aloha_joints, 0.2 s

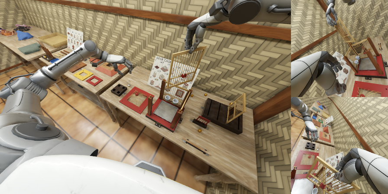R joints 102 56 -73 114 85 -64 45, 623 -30 532, 3 -3 -100, 76 65 1, 1, tips 17 43 134, 25 60 136, 6 60 136, -11 80 132. L joints 31 70 -18 105 112 -58 -41, 621 327 327, 15 -31 -94, -40 85 -35, 44, tips 14 -20 134, 25 -81 136, 6 -81 135, -11 -82 131. Torso joints 821. Base. Camera 130 26 735, 61 20 -77, 31 -95 0
[0.535, 1.224, -0.318, 1.828, 1.958, -1.013, -0.708, 0.43, 0.014, -0.020, 0.134, 0.025, -0.081, 0.136, 0.006, -0.081, 0.135, -0.011, -0.082, 0.131, 1.778, 0.986, -1.270, 1.998, 1.488, -1.125, 0.782, 0.01, 0.017, 0.043, 0.134, 0.025, 0.060, 0.136, 0.006, 0.060, 0.136, -0.011, 0.080, 0.132, 0.821, 0.000, 0.000, 0.000]

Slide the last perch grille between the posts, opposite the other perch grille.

[0.534, 1.224, -0.318, 1.828, 1.959, -1.013, -0.708, 0.43, 0.014, -0.021, 0.134, 0.025, -0.080, 0.135, 0.006, -0.081, 0.136, -0.011, -0.082, 0.131, 1.769, 0.874, -1.210, 1.894, 1.605, -1.074, 0.505, 0.00, 0.019, 0.056, 0.130, 0.023, 0.052, 0.133, 0.006, 0.052, 0.132, -0.011, 0.080, 0.132, 0.821, 0.000, 0.000, 0.000]
